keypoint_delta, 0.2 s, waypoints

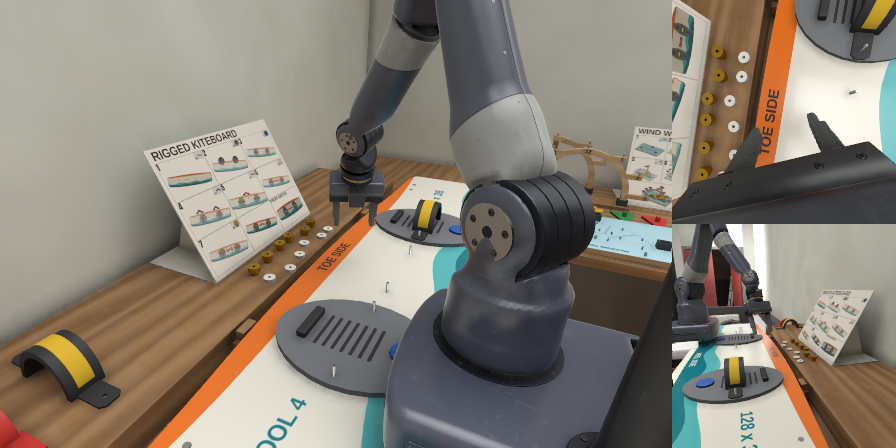R 50 366 828, 1 93 36, 100 -1 1, 66. Base. Camera 477, 1 42 91, 100 -3 0

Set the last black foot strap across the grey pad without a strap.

R379497410483508440472510500 B500501500
